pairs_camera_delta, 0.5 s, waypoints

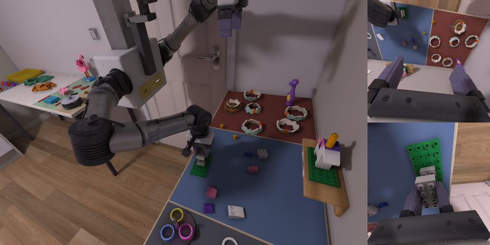R 75 117 707, 15 78 61, -92 -12 37, 30. L 154 -309 569, 14 77 62, 47 -60 64, 94. Base. Camera 601, -15 -77 -62

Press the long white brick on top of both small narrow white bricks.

R: position x=+0 y=+7 z=+9 rotation rx=-0.1 ry=-1.0 rz=-0.5 grip=-30 | L: position x=+0 y=+0 z=+0 rotation rx=+0.0 ry=+0.0 rz=+0.0
